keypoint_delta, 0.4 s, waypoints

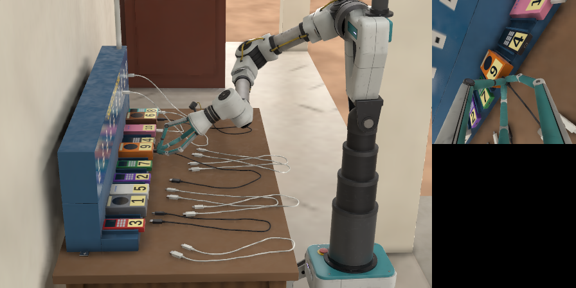R -189 987 2195, -82 57 -3, 57 82 2, 0, tips 0 0 195, 8 5 198, -8 4 198. Base. Camera 1052, 0 40 91, 100 0 0

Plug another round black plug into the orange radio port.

R498501501486479499513520500t500508497i468489484m532488485 B500500500
